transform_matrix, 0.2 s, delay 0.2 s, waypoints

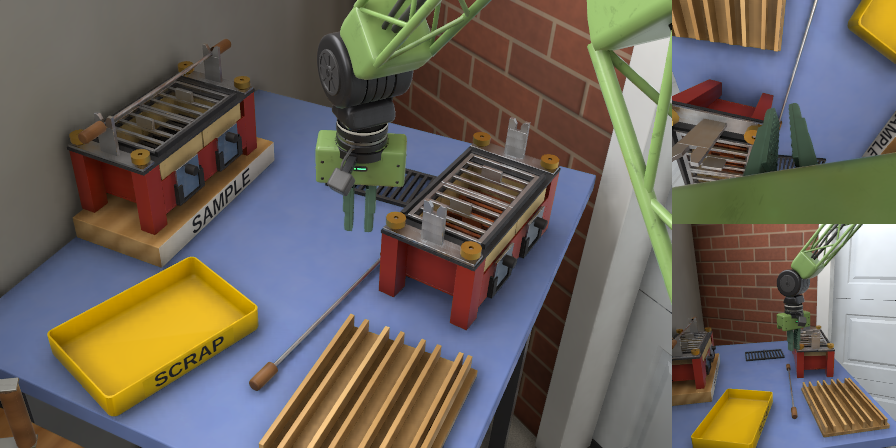R 863 76 131, 0 0 -100, 43 90 0, 15. Base. Camera 65 416 797, 74 -29 -60, -35 -94 1
matrix: -0.905 0.426 0.002 0.863 0.426 0.905 0.001 0.076 -0.001 0.002 -1.000 0.131; gripper: 0.015
base: 0.000 0.000 0.000

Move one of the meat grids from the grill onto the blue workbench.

matrix: -1.000 0.006 0.001 0.886 0.006 1.000 0.004 -0.016 -0.001 0.004 -1.000 0.159; gripper: 0.018
